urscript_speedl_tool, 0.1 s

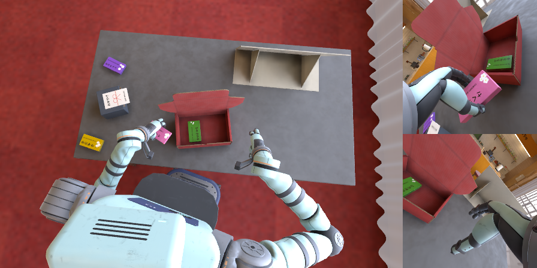R 177 904 150, 0 100 0, 10 0 100, 75, tips 13 -4 105, 18 83 105, 3 83 105. L -196 972 219, -1 100 0, -56 0 -83, 51, tips 13 -6 104, 18 -69 105, 4 -70 105. Base. Camera 1886, -2 98 21, 100 2 0

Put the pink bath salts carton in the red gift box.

speedl(in_tool([0.006, 0.006, 0.000, 0.00, 0.00, 0.00]), a=5) # right
rq_move(19) # right
set_thumb([0.000, 0.000, 0.000]) # right
set_index([0.000, 0.000, 0.000]) # right
set_middle([0.000, 0.000, 0.000]) # right
speedl(in_tool([0.149, -0.196, 0.017, 0.02, -0.03, 0.90]), a=5) # left
rq_move(140) # left
set_thumb([0.000, 0.000, 0.000]) # left
set_index([0.000, 0.000, 0.000]) # left
set_middle([0.000, 0.000, 0.000]) # left
set_base([0.000, 0.000, 0.00])
